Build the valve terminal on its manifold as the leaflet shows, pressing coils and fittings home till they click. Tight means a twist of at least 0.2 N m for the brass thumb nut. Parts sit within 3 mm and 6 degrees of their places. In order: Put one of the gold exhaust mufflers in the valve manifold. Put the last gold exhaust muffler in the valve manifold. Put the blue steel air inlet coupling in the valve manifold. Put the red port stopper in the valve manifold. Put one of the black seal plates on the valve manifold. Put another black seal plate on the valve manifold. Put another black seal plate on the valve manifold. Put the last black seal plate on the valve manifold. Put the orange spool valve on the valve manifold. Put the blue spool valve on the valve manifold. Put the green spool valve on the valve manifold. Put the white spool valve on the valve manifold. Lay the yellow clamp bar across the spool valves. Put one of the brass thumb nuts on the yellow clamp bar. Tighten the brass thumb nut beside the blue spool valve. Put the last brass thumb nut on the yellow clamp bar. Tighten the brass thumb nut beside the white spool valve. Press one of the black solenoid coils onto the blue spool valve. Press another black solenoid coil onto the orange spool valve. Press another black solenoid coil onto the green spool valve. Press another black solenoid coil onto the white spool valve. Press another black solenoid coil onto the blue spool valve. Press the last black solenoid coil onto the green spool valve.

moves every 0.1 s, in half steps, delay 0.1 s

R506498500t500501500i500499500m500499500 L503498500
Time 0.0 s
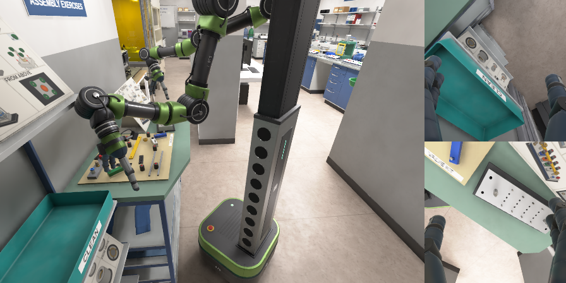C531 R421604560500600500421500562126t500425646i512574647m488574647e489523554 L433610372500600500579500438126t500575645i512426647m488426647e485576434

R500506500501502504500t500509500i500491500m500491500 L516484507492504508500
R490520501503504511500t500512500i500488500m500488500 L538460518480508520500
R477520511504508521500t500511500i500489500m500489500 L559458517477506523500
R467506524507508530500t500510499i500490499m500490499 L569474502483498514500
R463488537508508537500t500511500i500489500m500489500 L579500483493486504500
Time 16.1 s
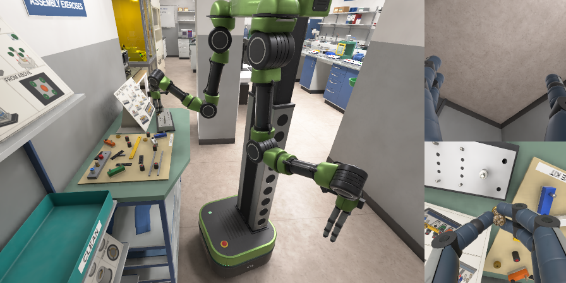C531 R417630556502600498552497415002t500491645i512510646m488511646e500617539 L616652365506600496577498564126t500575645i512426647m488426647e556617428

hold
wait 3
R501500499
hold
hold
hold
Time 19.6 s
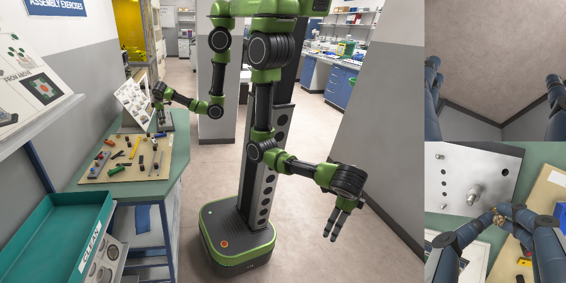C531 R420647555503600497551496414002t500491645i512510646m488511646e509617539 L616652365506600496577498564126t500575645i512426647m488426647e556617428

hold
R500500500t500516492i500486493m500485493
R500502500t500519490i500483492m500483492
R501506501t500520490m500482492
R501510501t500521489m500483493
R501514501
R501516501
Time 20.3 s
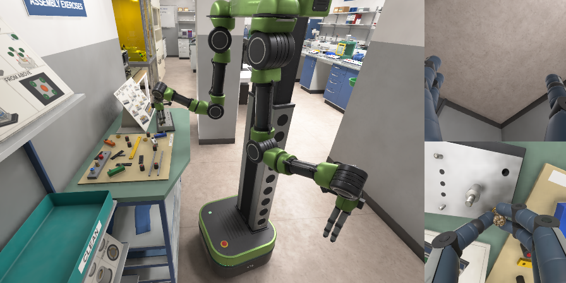C531 R420649555503600497551496414001t500492644i512509646m488510646e510617539 L616652365506600496577498564126t500575645i512426647m488426647e556617428

R501518501
R501522501
R501522501
hold
R503512500
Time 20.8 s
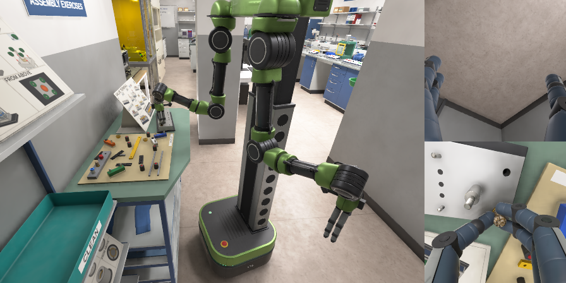C531 R420649555502600497551496414000t500492644i512509645m488510646e510617539 L617653365506600496577498564126t500575645i512426647m488426647e556617428

R503504500
R503496500
R503490500
hold
hold
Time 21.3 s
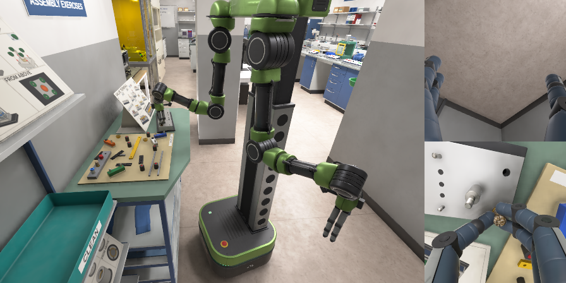C531 R420649555503600497551495414001t500492644i512509646m488510646e510618539 L616652365506600496577498564126t500575645i512426647m488426647e556617428

hold
Rt500520489i500485493m500484492
Rt500513493i500490496m500489495
Rt500499498i500501499m500500498
Rt500490501i500508501m500507500
Rt500489501i500510500m500508500
R501494501t500489502i500509501m500508501
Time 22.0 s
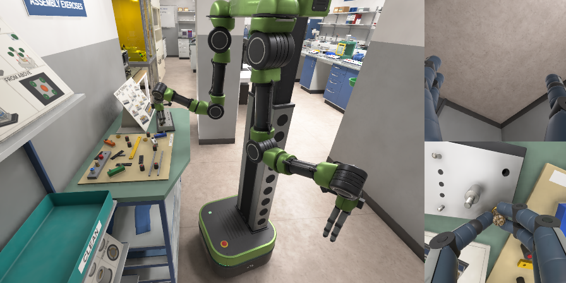C531 R420648555503600497551496414010t500487644i512513646m488514646e510617539 L616652365506600496577498564126t500575645i512426647m488426647e556617428

Rt500495501i500505501
Rt500499500i500501500m500501500
hold
R501488501
R501472501
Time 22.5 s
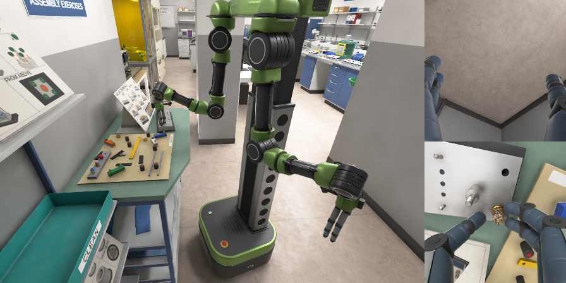C531 R420648555503600497551496414022t500480645i512519647m488519646e509617539 L616652365506600496577498564126t500575645i512426647m488426647e556617428

R501448501
R499430496
R484428467500492500500
R466438435500482500500
R452458404500472500500
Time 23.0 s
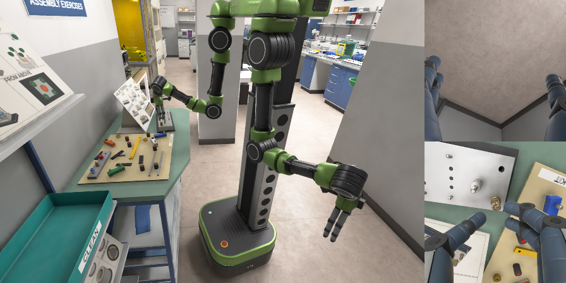C531 R419637552503600497552496415022t500480645i512519646m488519646e503617538 L616652365506600496577498564126t500575645i512426647m488426647e556617428

R442472385500468500500
R439484377500466500500
R438490375500466500500
R438494375500466503500
R439496377500466503500
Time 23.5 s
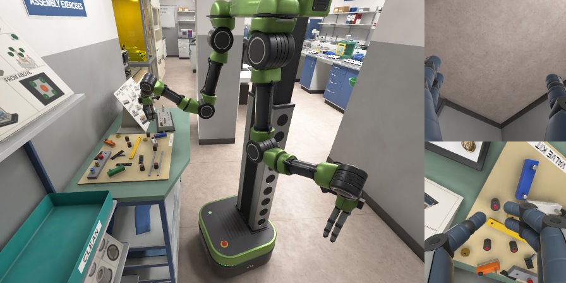C531 R406632528504600499571497429022t500480645i512519646m488519646e490615533 L616652365506600496577498564126t500575645i512426647m488426647e556617428

R441498375499466501500
R441498375499466501500
R438500375499466501500
R438502375499466504500
R439502377499466504500
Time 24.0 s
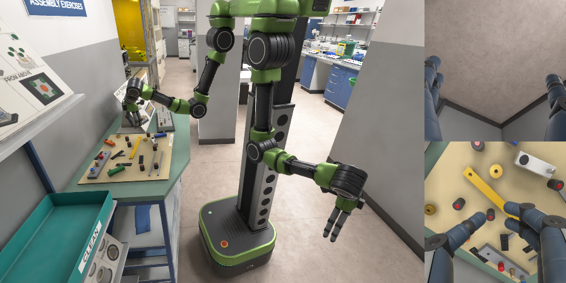C531 R393632502503600500586497449022t500480645i512519646m488519646e478610523 L616652365506600496577498564126t500575645i512426647m488426647e556617428

R439504377497466503500
R439506377499468501500
R438510378499468501500
R439512377497466503500
R438516378497466503500
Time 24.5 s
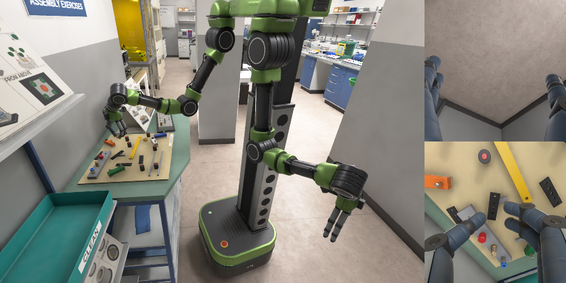C531 R380633475502600501596498471022t500480645i512519646m488519646e466600511 L616652365506600496577498564126t500575645i512426647m488426647e556617428

R439522380499466504500
R442530385499466504500
R451544402497470503500
R462552425497474503500
R479542456497482503500
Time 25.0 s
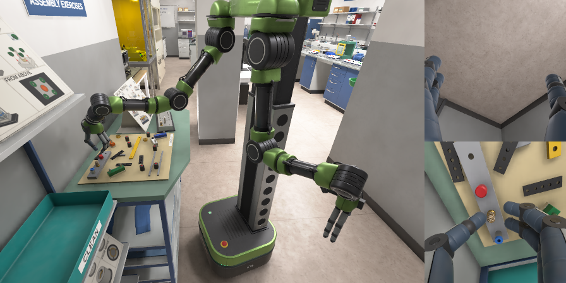C531 R368640451501600501600499495022t500480645i512519646m488519646e455586498 L616653365506600496577498564126t500575645i512426647m488426647e556617428

R490524482
hold
hold
hold
hold
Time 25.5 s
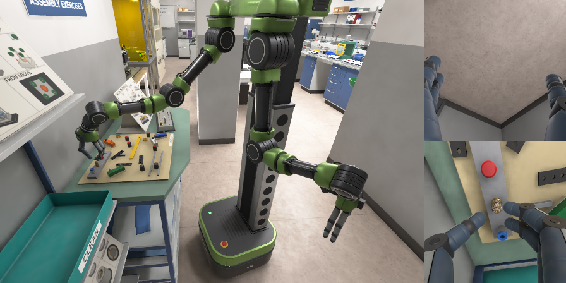C531 R365644447500600500600500501022t500480645i512519646m488519646e454584497 L616652365506600496577498564126t500575645i512426647m488426647e556617428

R500516503t500499500i500501500m500501500
R497532503
R497538503
R499532504
R501522504
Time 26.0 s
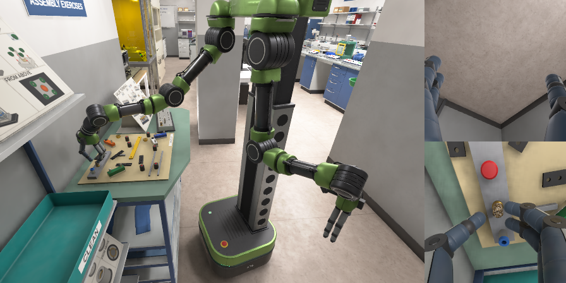C531 R365649447500600500600500501023t500479645i512520646m488520646e453583496 L616652365506600496577498564126t500575645i512426647m488426647e556617428

R501514504
R503508503
hold
R501500501
hold
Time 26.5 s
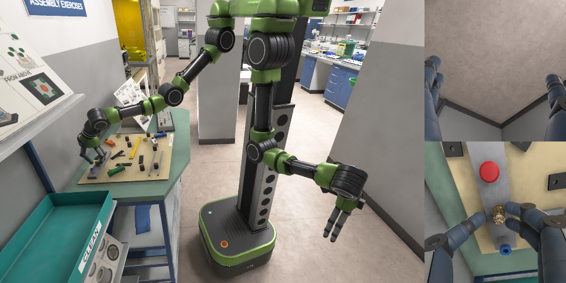C531 R365652447500600500600500501024t500479645i512520646m488520646e453583496 L616652365506600496577498564126t500575645i512426647m488426647e556617428

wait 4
R501496504
hold
hold
hold
R503500503t500504500i500496500m500496500
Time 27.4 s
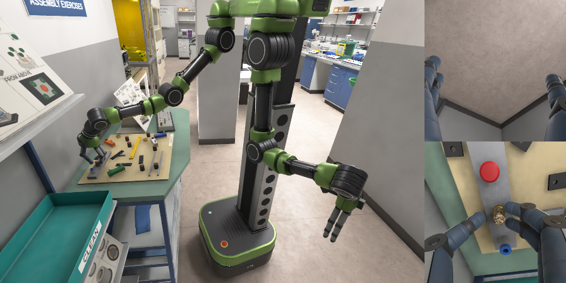C531 R365652447500600500600500501024t500479645i512520646m488520646e452583496 L616652365506600496577498564126t500575645i512426647m488426647e556617428

Rt500505500i500495500m500495500
Rt500505500
Rt500505500i500495500m500495500
Rt500505500i500495500m500495500
Rt500505500i500495500m500495500
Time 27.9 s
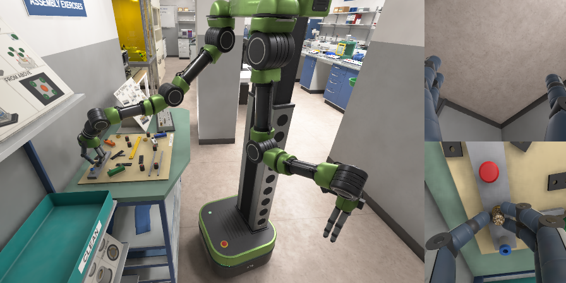C531 R365652447500600500600500501010t500486645i512513647m488514647e453583496 L616652365506600496577498564126t500575645i512426647m488426647e556617428

R500500503t500505500i500495500m500495500
Rt500501500i500495500m500500499
Rt500501499i500499499m500498499
R501498504t500506497i500496498m500494498
R503492503t500511495i500494497m500491497
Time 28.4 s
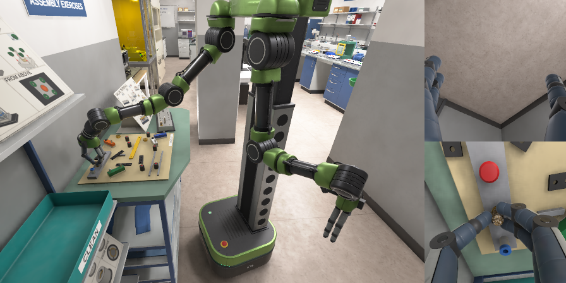C531 R365652447500600500600500501006t500488645i512510646m488512647e452583496 L616652365506600496577498564126t500575645i512426647m488426647e556617428

R503486503t500510496
R501472501t500508497
R501460501m500491497
R501436504500502500500
R506418511500506500500
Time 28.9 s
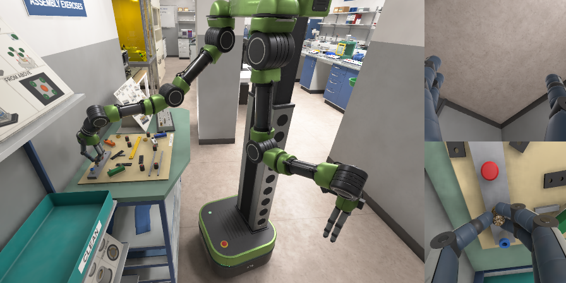C531 R365646447500600500600500500003t500490645i512509646m488512647e453584497 L616652365506600496577498564126t500575645i512426647m488426647e556617428

R523412537500518500500
R542422568499528499500t500508497m500490496
R559440596500534497500t500509496i500494498m500489496
R566456612500538497500t500511495i500493497m500488495
R571468619500538497500
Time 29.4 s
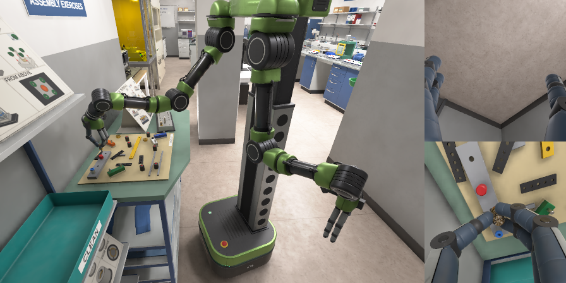C531 R373631460500600499598500482002t500490645i512508646m488512647e461594504 L616652365506600496577498564126t500575645i512426647m488426647e556617428

R572478620501538499500
R572482620501538499500
R573486622501540496500
R573490622501540496500
R573492622501540496500
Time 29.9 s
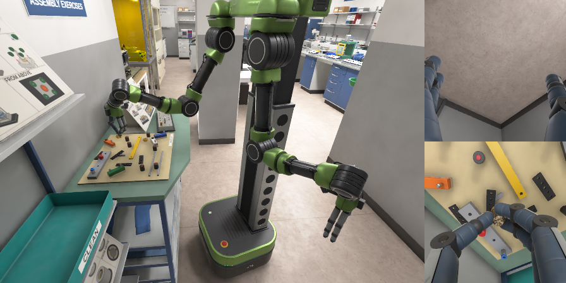C531 R388627485501600499590499456002t500490644i512507646m488512647e472606516 L616652365506600496577498564126t500575645i512426647m488426647e556617428

R572494620501538499500
R572496620500538497500
R573498622500540497500
R573498622500540497500
R573498622501540499500
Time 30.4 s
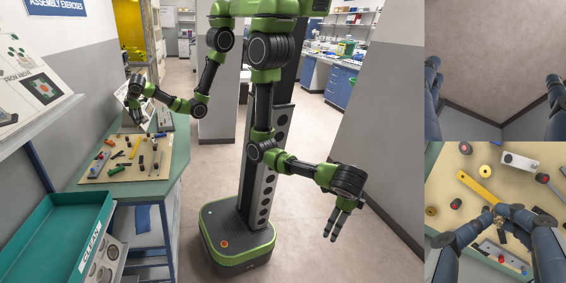C531 R403626510501600498574498433002t500490644i512507646m488512647e485613527 L616652365506600496577498564126t500575645i512426647m488426647e556617428

R573500622503538497500t500510496m500487495
R573502622500538497500
R572504620500538497500
R572504620500540497500
R572506620501540499500
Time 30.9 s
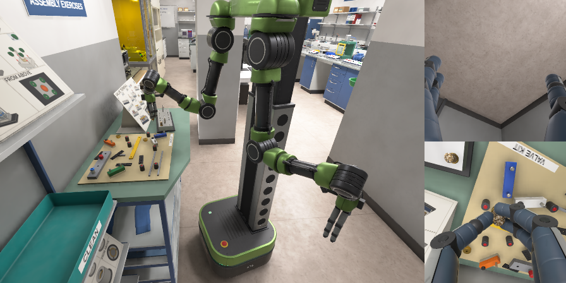C531 R418626534502600497553497415002t500490645i512507645m488512647e497616535 L616652365506600496577498564126t500575645i512426647m488426647e556617428

R572510620501538499500
R571514616501536499500
R561518598501532499500
R548520576501526499500
R530516547501516499500
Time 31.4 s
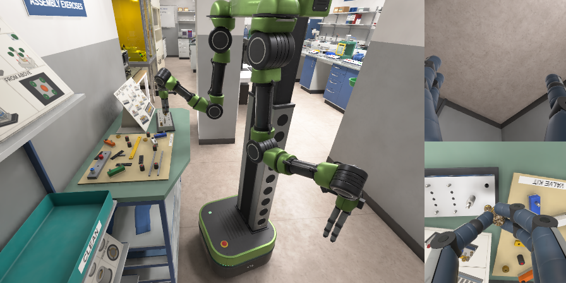C531 R431629556501600496530496405002t500490645i512507645m488512647e509617539 L616652365506600496577498564126t500575645i512426647m488426647e556617428

R513510524
R503504508
Ri500495498m500486494
hold
hold
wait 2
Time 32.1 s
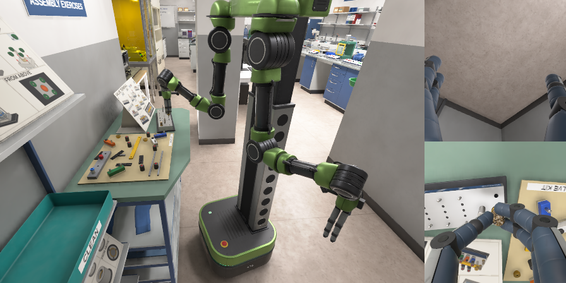C531 R433630559502600497527497404002t500490645i512507646m488512647e511618539 L616652365506600496577498564126t500575645i512426647m488426647e556617428

hold
R499502501
hold
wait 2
R503524500499502501500
R503550500
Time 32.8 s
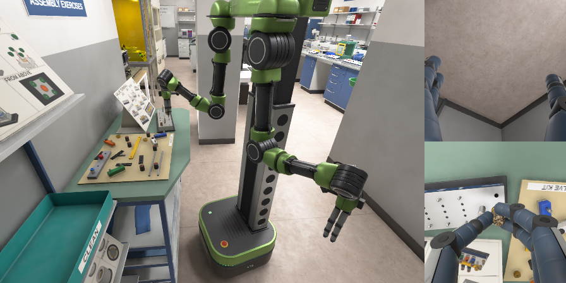C531 R433631559502600497527497404002t500490645i512507646m488512647e511618539 L616652365506600496577498564126t500575645i512426647m488426647e556617428

R506564500499500501500
R504562501
R501550501
R501538501
R500522500
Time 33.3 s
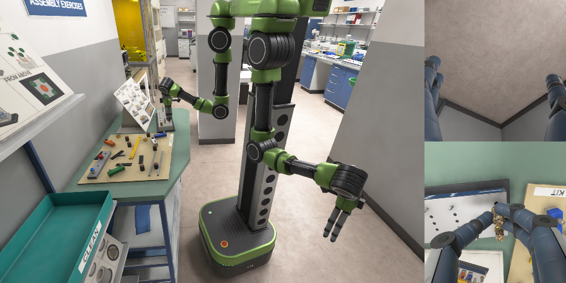C531 R433643559501600496527496404002t500490645i512507646m488512647e517617538 L616652365506600496577498564126t500575645i512426647m488426647e556617428

hold
R501504501
hold
R501500501
hold
hold
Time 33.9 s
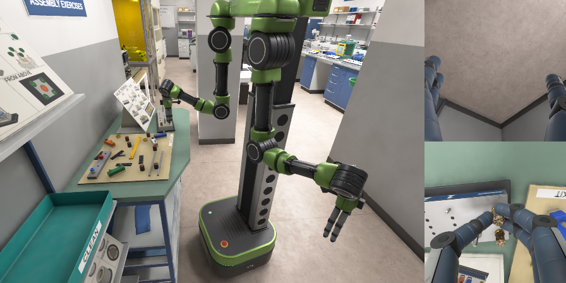C531 R433645559501600496527496404002t500490645i512507646m488512647e518617538 L616652365506600496577498564126t500575645i512426647m488426647e556617428

R501500501499500501500i500496498m500485493
R501502501
R501506501
R500508500
R500508500
R501508501
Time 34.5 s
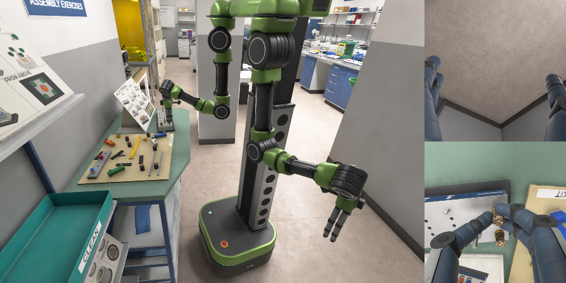C531 R433646559500600496527496404002t500490645i512508645m488511647e519617538 L616652365506600496577498564126t500575645i512426647m488426647e556617428

R500508503
R500508503
hold
hold
hold
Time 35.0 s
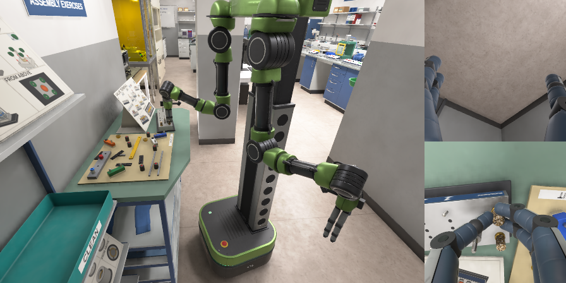C531 R433647559501600496527496404002t500490645i512508645m488511647e519617538 L616652365506600496577498564126t500575645i512426647m488426647e556617428

R501500501t500512495i500494498m500483492
R501502501t500518491i500489496m500479489
R501506501t500519490i500488495m500478488
R501510501
R500514500m500478488
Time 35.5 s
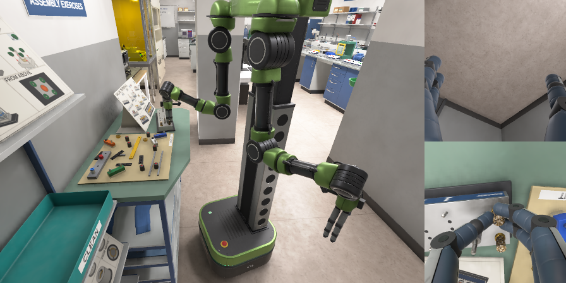C531 R433648559500600496527496404000t500491644i512506645m488511646e519617538 L616652365506600496577498564126t500575645i512426647m488426647e556617428

R500516500
R501520501
R501524501t500520489i500487493m500482492
hold
hold
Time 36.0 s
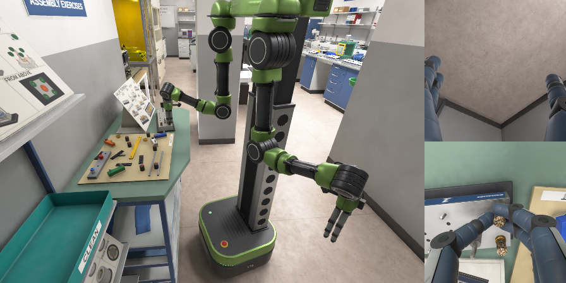C531 R433649559499600496526496404000t500492643i512505644m488511646e520617538 L617653365506600496577498564126t500575645i512426647m488426647e556617428

R501512499
R501502499
R501496499
R501490499
R501490499
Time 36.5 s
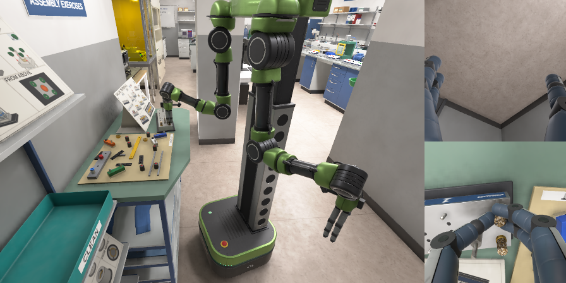C531 R433649559500600496526496404000t500492643i512505644m488512646e520617538 L616652365506600496577498564126t500575645i512426647m488426647e556617428

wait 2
Rt500518490i500489494
Rt500512494i500495497m500487495
Rt500499499i500506500m500498498
Rt500489502i500513502m500506500
Rt500488502i500514502m500507500
Rt500489502i500514502m500506500
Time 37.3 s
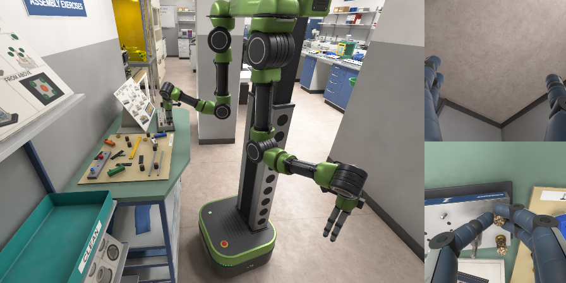C531 R433648559500600496527496404009t500487644i512511645m488515646e519617538 L616652365506600496577498564126t500575645i512426647m488426647e556617428

Rt500496501i500508501m500503500
Ri500502500
R500498503i500499500m500499500
R501492501i500498500
R501482501
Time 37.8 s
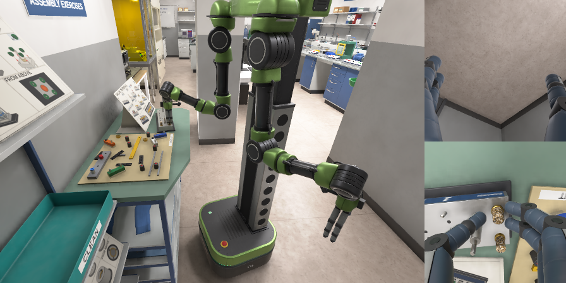C531 R433648559500600496527496404022t500480646i512520646m488519646e519617538 L616652365506600496577498564126t500575645i512426647m488426647e556617428

R501468501
R501456501
R501444501
R500438500
R500454500
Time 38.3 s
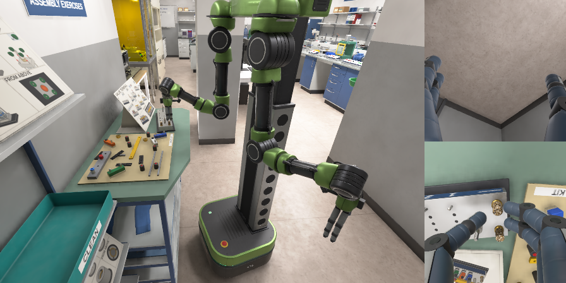C531 R433640559500600496527496404021t500480646i512519646m488518646e516617538 L616652365506600496577498564126t500575645i512426647m488426647e556617428

R500474500
hold
hold
hold
R490478493500496503500
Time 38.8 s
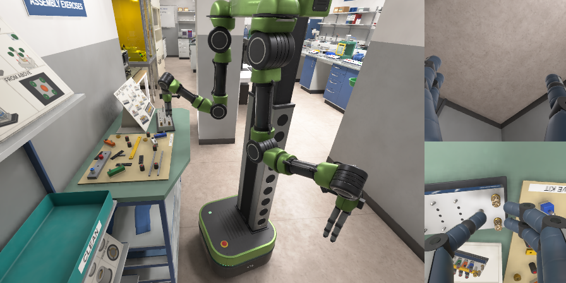C531 R433635559500600496527496404021t500480646i512519646m488518646e514618538 L616652365506600496577498564126t500575645i512426647m488426647e556617428

R477458480500492506500
R460440458500484511500
R451434436499478513500
R446436418497474514500
R448440405497472514500
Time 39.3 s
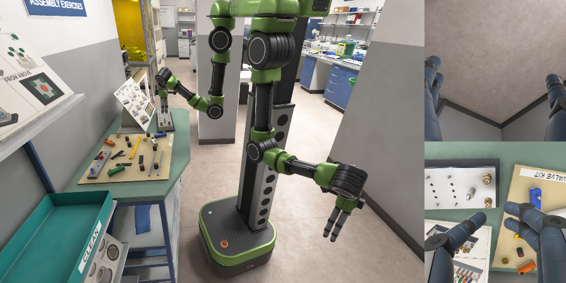C531 R425624549494600495538498407021t500480646i512519646m488518646e506617538 L616652365506600496577498564126t500575645i512426647m488426647e556617428

R452446398496472516500
R455452395496472516500
R456464394494472514500
R453476394494472514500
R455482401496474513500
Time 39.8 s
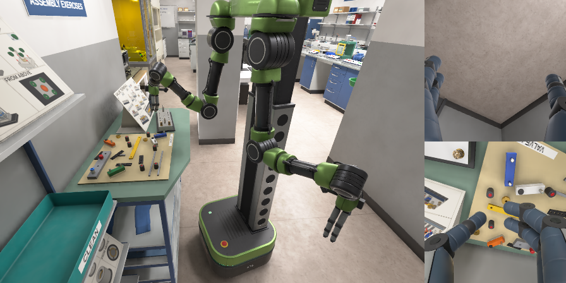C531 R415615527485598491556501417021t500480646i512519646m488518646e496616534 L616652365506600496577498564126t500575645i512426647m488426647e556617428

R461486412497476511500
R473488442497484508500
R487494470
hold
hold
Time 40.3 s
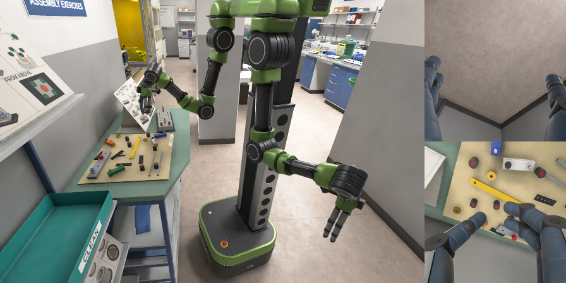C531 R409613515481597488564503423021t500480646i512519646m488518646e492615531 L616652365506600496577498564126t500575645i512426647m488426647e556617428

hold
hold
hold
B503503503
B511512510
B522524518
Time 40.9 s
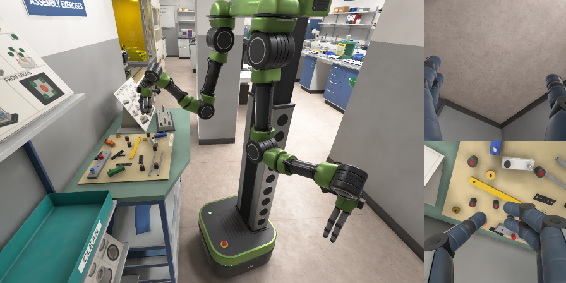C531 R408613513481597487565503424021t500480646i512519646m488518646e491615528 L617652365506600496576498565126t500575645i512426647m488426647e556617425

B530533525
B533536527
B531534526
B524526520
B513514511
